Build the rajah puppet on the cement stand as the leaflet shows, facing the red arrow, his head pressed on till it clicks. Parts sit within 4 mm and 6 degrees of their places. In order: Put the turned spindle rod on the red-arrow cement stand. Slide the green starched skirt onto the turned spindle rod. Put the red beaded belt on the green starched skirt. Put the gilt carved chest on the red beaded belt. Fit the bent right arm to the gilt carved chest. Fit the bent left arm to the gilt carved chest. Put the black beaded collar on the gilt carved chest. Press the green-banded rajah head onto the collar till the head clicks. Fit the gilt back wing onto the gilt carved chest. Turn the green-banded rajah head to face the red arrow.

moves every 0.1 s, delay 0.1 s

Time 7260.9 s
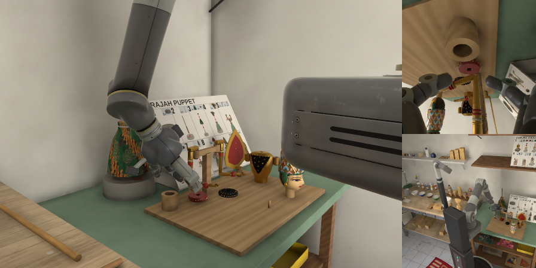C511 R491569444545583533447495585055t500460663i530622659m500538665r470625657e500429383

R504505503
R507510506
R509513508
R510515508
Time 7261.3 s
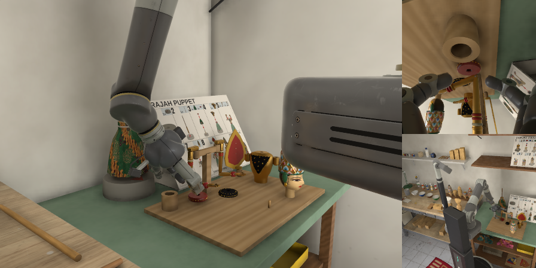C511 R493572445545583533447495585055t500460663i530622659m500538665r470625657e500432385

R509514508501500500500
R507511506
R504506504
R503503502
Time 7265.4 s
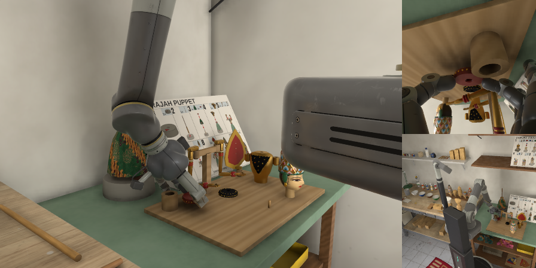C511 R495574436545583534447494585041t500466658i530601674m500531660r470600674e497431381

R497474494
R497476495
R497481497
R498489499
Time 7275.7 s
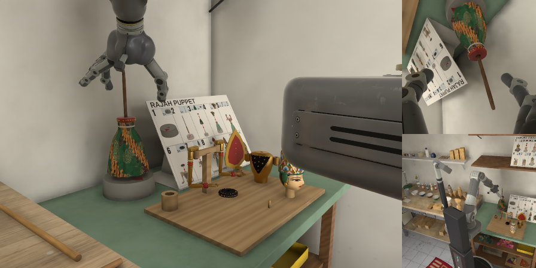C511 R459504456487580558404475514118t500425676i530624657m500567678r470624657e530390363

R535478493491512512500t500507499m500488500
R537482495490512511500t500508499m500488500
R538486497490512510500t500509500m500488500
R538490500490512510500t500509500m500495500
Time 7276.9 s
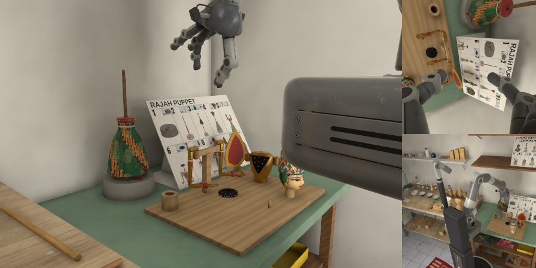C511 R507495456474590536446456571072t500449676i530624657m500544678r470624657e561381356

R539522515489512508500t500503500
R538525516490512507500
R536530517490512506500
R534533518490513506500e522520534
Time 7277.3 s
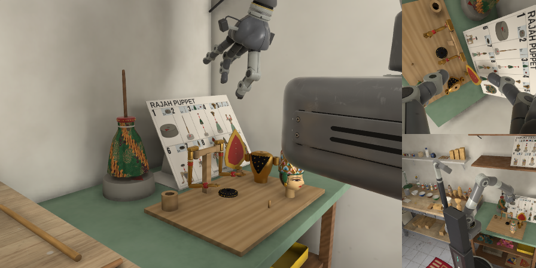C511 R524505462468591526466463586070t500452676i530625657m500545678r470625657e569385367

R532537520490513506500
R530540520490512506500
R527543520490512505500
R523544521490511505500
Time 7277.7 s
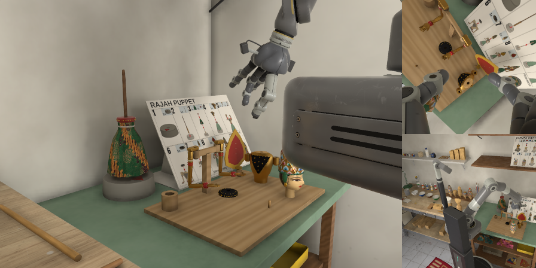C511 R539521471464591518486475596070t500452676i530625657m500545678r470625657e579396383

R520545521491511504500
R518545520492510503500
R513538516494508503500
R509527511496506502500
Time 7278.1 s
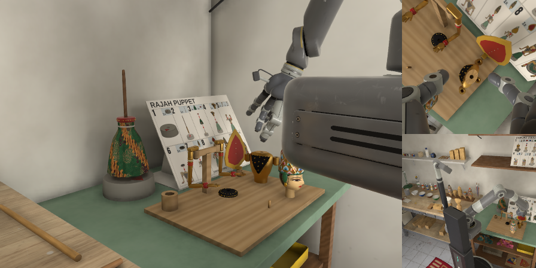C511 R548542480460591510504490599070t500452676i530625657m500545678r470625657e584413399

R505514506498504501500
R501505502
hold
hold
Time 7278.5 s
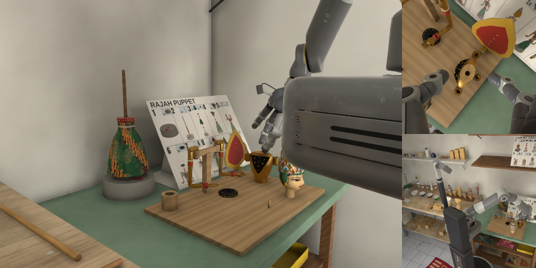C511 R551550483458590509510495599070t500452676i530625657m500545678r470625657e586420404

hold
R500503500
R500508500
R499515500
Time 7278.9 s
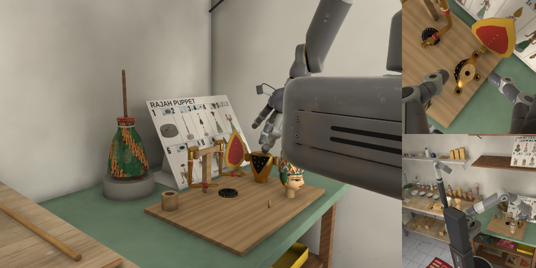C511 R551550483458591509510495599070t500452676i530625657m500545678r470625657e586420404

R499520500
R498524500
R498524500
R499525500
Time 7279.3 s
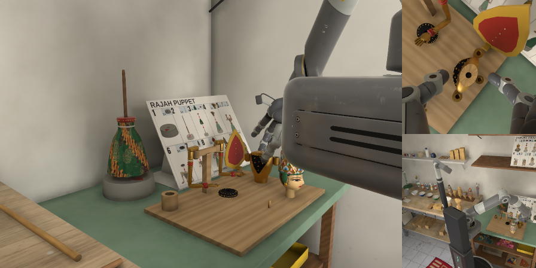C511 R550560483458591508510495599070t500452676i530625657m500545678r470625657e587428408

R499525500500500500500
R498524500
R498522500
R499516500
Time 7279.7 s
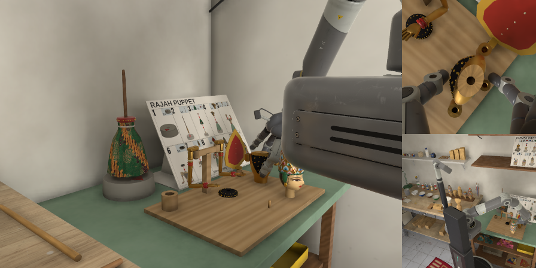C511 R550570483458591508510496599070t500452676i530625657m500545678r470625657e587434411

R500510500
hold
hold
hold
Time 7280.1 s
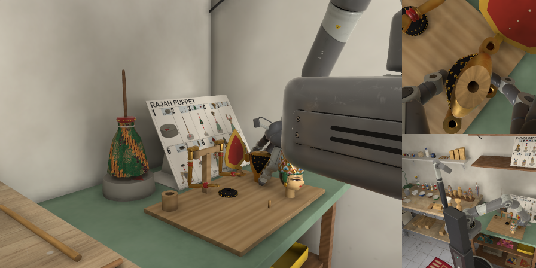C511 R549575483458591508510495599070t500452676i530625657m500545678r470625657e587438413

Rt500504500m500496500
Rt500505500m500495500
Rt500505500m500495500
Rt500505500m500495500
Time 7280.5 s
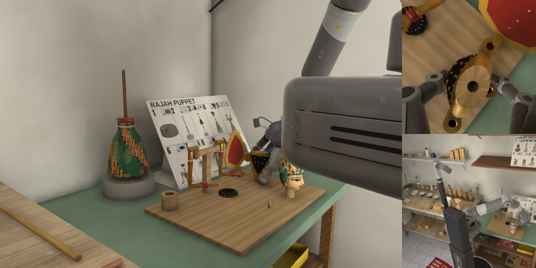C511 R549575483458591509510495599064t500455676i530625657m500542678r470625657e587437413

Rt500505500m500495500
Rt500505500m500495500
Rt500505500m500495500
Rt500505500m500495500
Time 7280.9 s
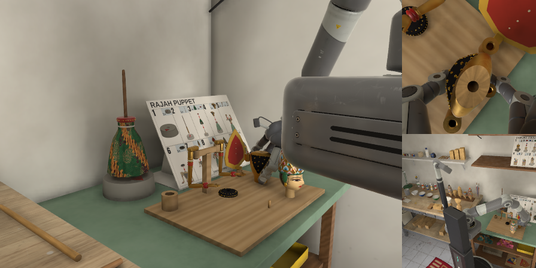C511 R549575483458591509510495599053t500460676i530625657m500537678r470625657e587437413

Rt500505500m500495500
Rt500505500m500495500
Rt500505500m500495500
Rt500505500m500495500
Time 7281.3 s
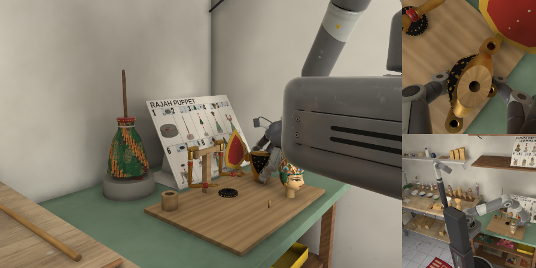C511 R549575483458591509510495599042t500465676i530625657m500531678r470625657e587437413

Rt500501500m500495500
Rt500507498i500497502m500490497r500497502
Rt500514496i500493506m500479493r500493506
Rt500520493i500493506m500471488r500493506
Ri500492506m500473489r500492506
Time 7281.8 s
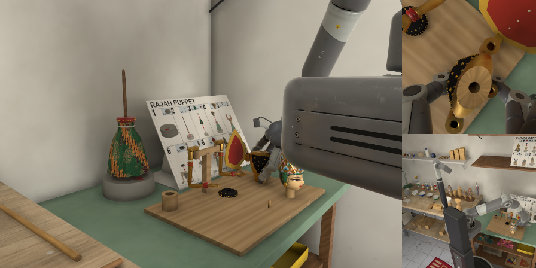C511 R549575483458591508510495599037t500467676i530621660m500527678r470621660e587437413

Rt500520494i500492506m500472490r500492506
Ri500492506r500492506
Ri500492505r500492505
Ri500492505r500492505
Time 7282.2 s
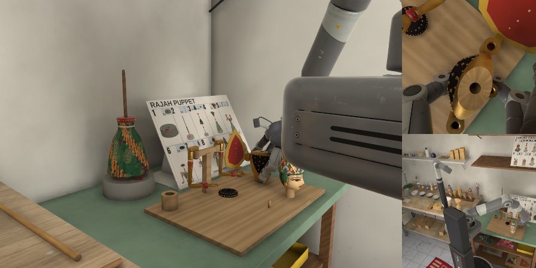C511 R549575483458591509510495599036t500468675i530612667m500527677r470612667e587438413

Ri500492505r500492505
R500498499i500492505r500492505
R500495499i500492504m500472489r500492504
R500488500
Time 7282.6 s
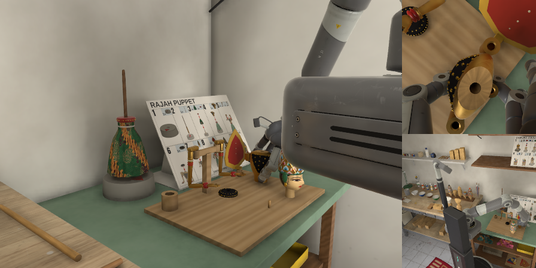C511 R549574483458591509510495599036t500468675i530602673m500527677r470602673e587437413

R500481500i500496502r500496502
R500477499i500496501r500496501
R500474500
R500474500
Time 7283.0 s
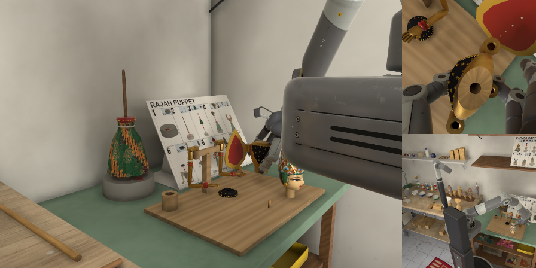C511 R549566483459591509510495599036t500468675i530595676m500527677r470595676e587432410

R500474500
R500474500
R500474499499499500500
R500474498499495500500
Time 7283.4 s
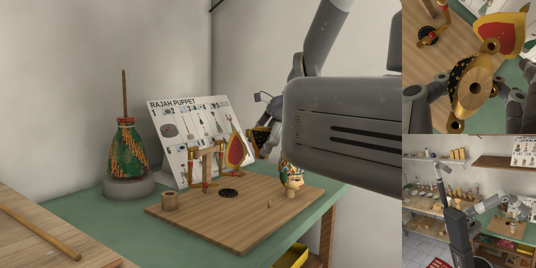C511 R549552482459591508509495599036t500468675i530594676m500527677r470594676e585422405

R499474498500491500500
R499474495500482500500
R498474492500474500500
R497475490500469500500
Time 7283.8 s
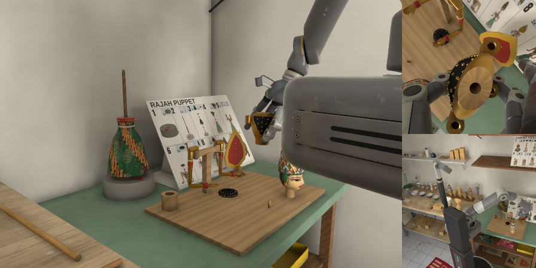C511 R549542480458591500489495599036t500468675i530594676m500527677r470594676e585419403

R496478487499467500500
R495480484499467500500
R494482482499467500500
R493485481499467500500
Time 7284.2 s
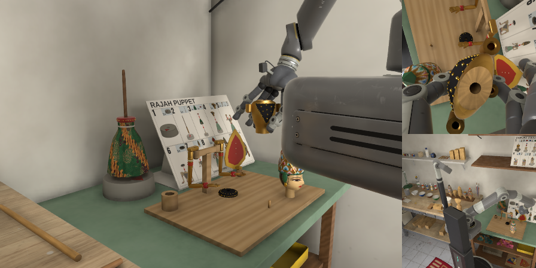C511 R547533474463591481443494582035t500468675i530594676m500527677r470594676e584418403

R493488479499467499500
R493491478499466499500
R492493476499466500500
R492495475500467500500
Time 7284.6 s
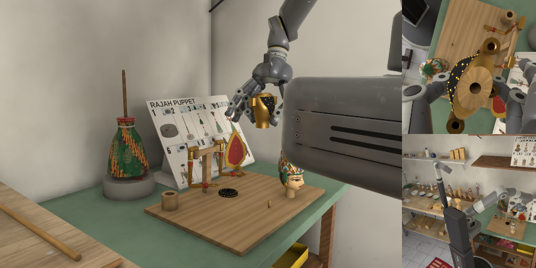C511 R545528464478591465410495543035t500468675i530594676m500527677r470594676e580418404

R492498474500467500500
R492501472499466499500
R492504473499466499500
R491508472500467500500
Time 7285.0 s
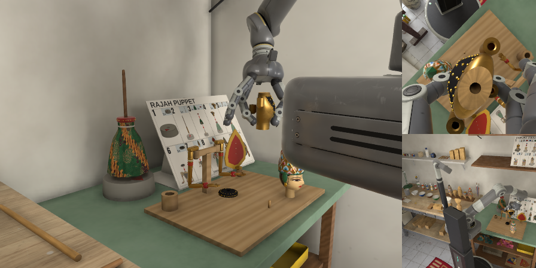C511 R542527452498591459400495494035t500468675i530594676m500527677r470594676e574414402

R492510472500467500500e489492494
R492512472500467499500e489494495
R492516472500467499500
R492519473500467500500
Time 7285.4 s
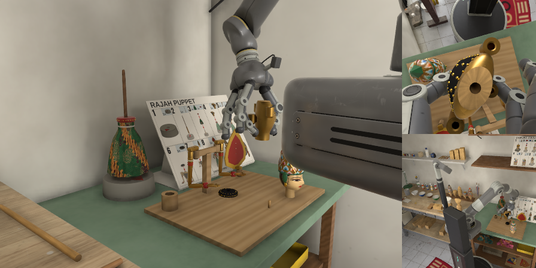C511 R539532440518591463416495445035t500468675i530594676m500527677r470594676e569410399

R493521474500468500500
R493525474500468500500
R494528475500468500500
R495532477500467500500
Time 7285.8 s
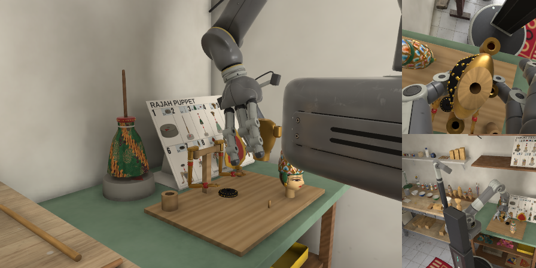C511 R536543429534591477454495412035t500468675i530594676m500527677r470594676e563408398

R495534478500467500500
R495536480500469500500e483511508
R496536483500471501500
R497529487500478501500
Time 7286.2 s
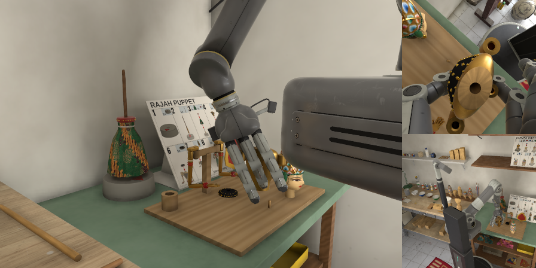C511 R534561419541591497507494400035t500468675i530594676m500527677r470594676e553414401

R498518492501486501500
R499508496501493500500
R500502498500498500500
hold
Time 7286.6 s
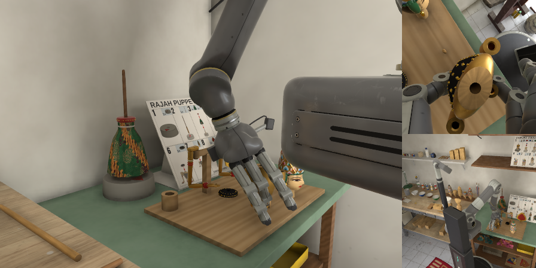C511 R533566417541591504521495402035t500468675i530594676m500527677r470594676e549416402

hold
R500504501
R500509501500501500500
R501514501
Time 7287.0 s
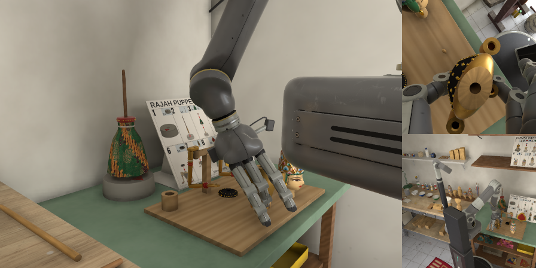C511 R533567417541591503520495402035t500468675i530594676m500527677r470594676e549416403

R500516501501501500500
R500513500
R500508500
R500505500
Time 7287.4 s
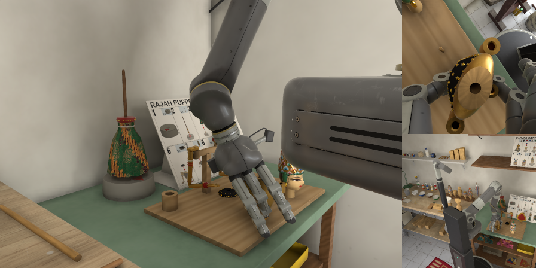C511 R533574418541591504519495402035t500468675i530594676m500527677r470594676e547422406

R500503500
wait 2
Rt500515496m500478493
Rt500505499m500492498
Rt500499500m500501500
Rt500498500m500502500
Rt500497500m500503500
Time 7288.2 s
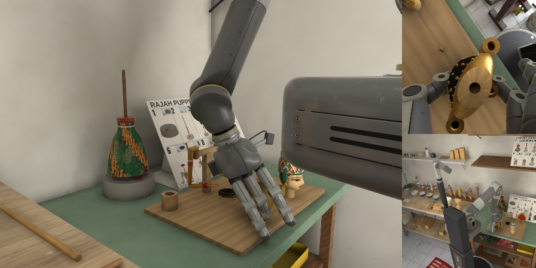C511 R533575418541591504519495402038t500467676i530594676m500529678r470594676e547422406

Rt500496500m500503500
Rt500487500i500513493m500514500r500513493
Ri500522488m500514500r500522488
Rt500490500
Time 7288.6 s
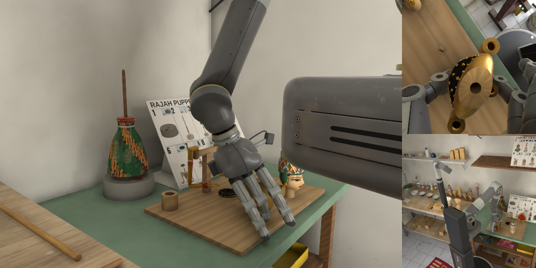C511 R533575418541591504519495402048t500462676i530596675m500534678r470596675e547422406

Ri500513492r500513492
Ri500511492r500511492
Ri500509493r500509493
R499500500
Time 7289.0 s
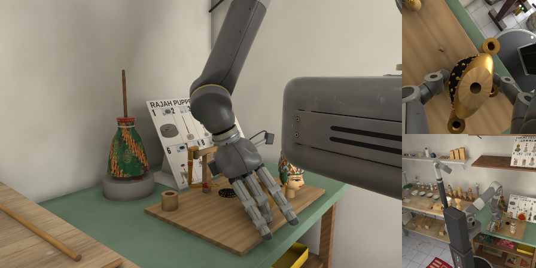C511 R533575418541591504519495402068t500453676i530618662m500545678r470618662e547422406

R495500498i500502498r500502498
R490499495
R482497491i500502498r500502498
R475496488r500503497
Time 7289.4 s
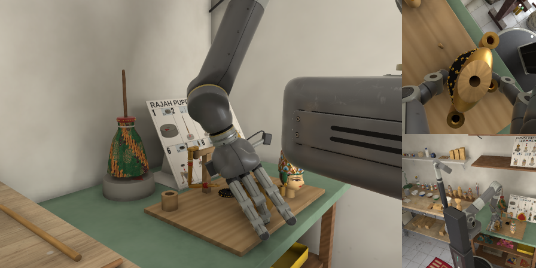C511 R531574417541591504519495402069t500453676i530623659m500545678r470622659e545422406

R472496487e487503498
R472497488
R479498491
R486498493
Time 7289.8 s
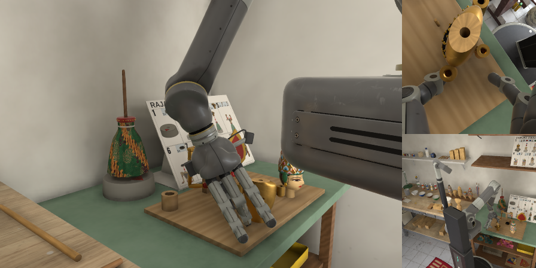C511 R518573411541591504519496402069t500453676i530623659m500545678r470622659e538424404

hold
R499500500
hold
hold
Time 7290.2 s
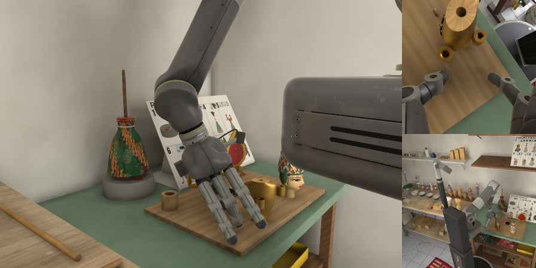C511 R516572410541591504519495402069t500453676i530623659m500545678r470622659e537424404

R501492501501504502500
R501482504503509504500
R501468507505515506500
R502457509506521508500
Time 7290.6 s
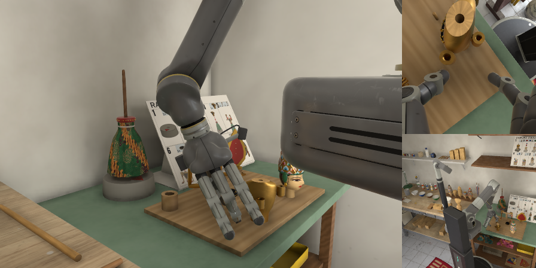C511 R516569411538592503512498401069t500453676i530623659m500545678r470622659e540420403

R504452510507526509500
R505452511507529510500r500504496e539464474
R506455511505530510500
R508459511504531510500
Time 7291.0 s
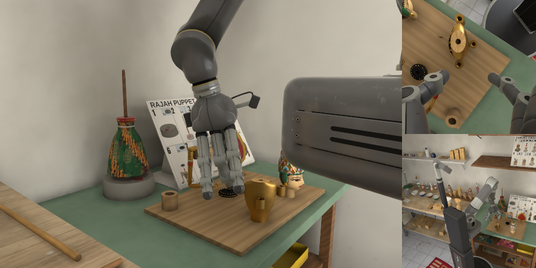C511 R517546416525597501469509406069t500453676i530623659m500545678r470622659e559400389

R509464510503531510500
R509468509502531510500
R510473509501532510500
R511479508500532510500
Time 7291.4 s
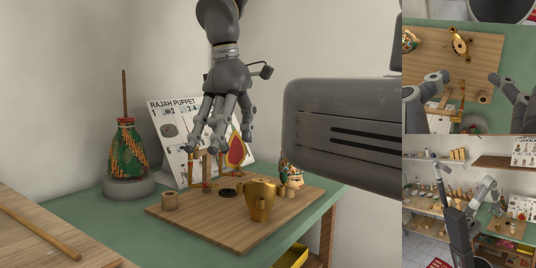C511 R520532419511599498432507427069t500453676i530623659m500545678r470622659e567392379

R512484507498531509500
R512488506497531509500
R513493506496531509500
R513497504495531508500
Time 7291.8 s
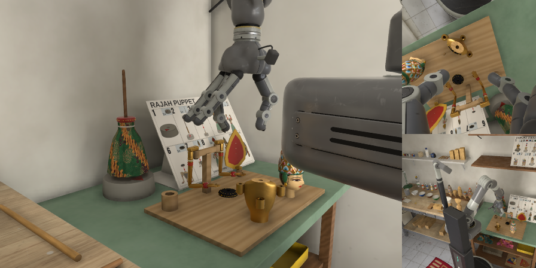C511 R525524422493600496404492475069t500453676i530623659m500545678r470622659e576387369

R513502503494531508500
R514506502492531508500
R515510501491530508500e522507506
R514514500491530508500
